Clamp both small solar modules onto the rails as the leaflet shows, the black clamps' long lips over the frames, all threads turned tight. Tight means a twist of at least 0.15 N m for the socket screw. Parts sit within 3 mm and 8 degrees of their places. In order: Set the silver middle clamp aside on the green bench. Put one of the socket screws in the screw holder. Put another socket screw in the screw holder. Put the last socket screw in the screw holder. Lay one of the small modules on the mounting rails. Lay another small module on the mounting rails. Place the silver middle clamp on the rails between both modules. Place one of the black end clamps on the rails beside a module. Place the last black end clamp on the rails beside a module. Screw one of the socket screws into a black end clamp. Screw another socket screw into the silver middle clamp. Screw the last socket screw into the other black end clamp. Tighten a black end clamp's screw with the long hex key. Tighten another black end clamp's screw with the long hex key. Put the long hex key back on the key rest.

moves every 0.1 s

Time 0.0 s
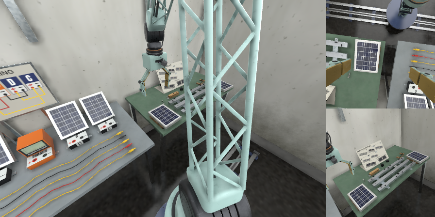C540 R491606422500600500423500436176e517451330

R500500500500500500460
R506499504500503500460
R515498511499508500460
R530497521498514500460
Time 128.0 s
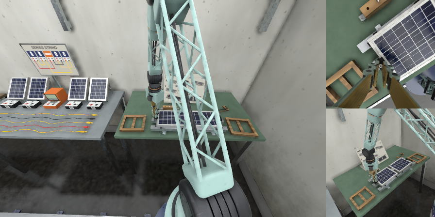C540 R487669431499600500565501424010e504482376

R500500501500541500500
R500500501500541501500
R500500501500541500500
R500500501500540499500
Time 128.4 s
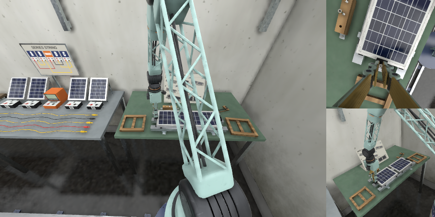C540 R487669431499600501510501401010e504482375

R500500501500540500500
R500500500500541501500
R500500500500541501500
R500500501500541499500
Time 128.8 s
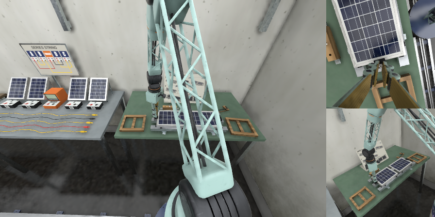C540 R487669431499600501452501412010e504482375

R500500501500540500500
R500500500500540501500
R500500500500537501510
R500500500500524500504
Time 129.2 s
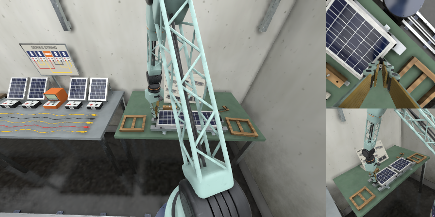C540 R487670431500600501413500450010e504482375

R500500500500509500500
hold
R500500500499498500500
R497502498499491500500
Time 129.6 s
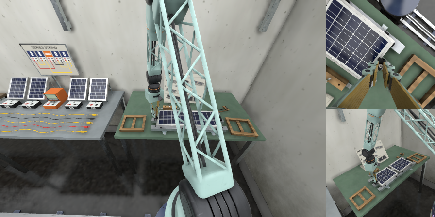C540 R487669431500600500413500451015e504482375

R495504495499486500500
R500504491500489500500
R506504487500494500500
R512504491499491500500
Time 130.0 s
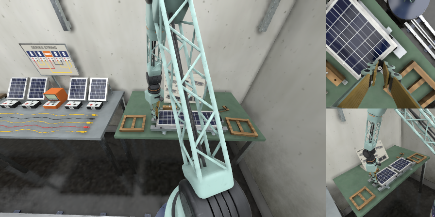C540 R488670429501600502421501439016e503481374

R512504502498485501500
R504503511498488501500
R495502514
R489501517
